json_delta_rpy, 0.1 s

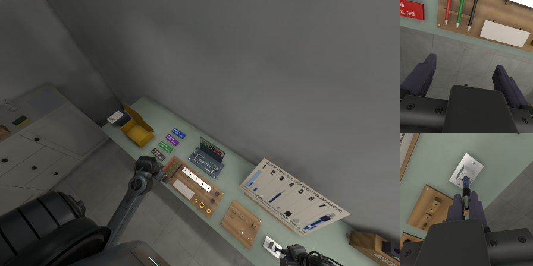R 292 -397 153, 0 0 -100, -75 -66 0, 13. L 234 315 211, 0 0 -100, 0 -100 0, 94. Base. Camera 216 37 969, 42 28 -86, 55 -84 0

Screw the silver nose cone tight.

{"right": {"rotation": {"roll": 0.0, "pitch": 0.0, "yaw": -0.5}, "grip": 0.30}}
